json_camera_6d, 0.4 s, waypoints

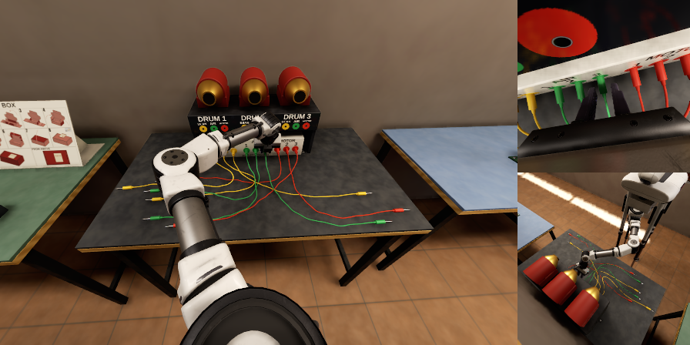R 33 -103 860, -2 30 95, 100 -2 3, 27. Base. Head -4 44. Camera 1381, 0 -72 -69
{"arm": {"position": [0.033, -0.103, 0.860], "rotation": [-0.028, -0.952, 0.304, 0.999, -0.021, 0.027], "gripper": 0.027}, "base": [0.000, 0.000, 0.000], "head": [-0.063, 0.765]}

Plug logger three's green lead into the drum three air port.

{"arm": {"position": [0.119, -0.040, 0.739], "rotation": [0.376, -0.896, 0.235, 0.903, 0.297, -0.311], "gripper": 0.027}, "base": [0.000, 0.000, 0.000], "head": [-0.064, 0.765]}
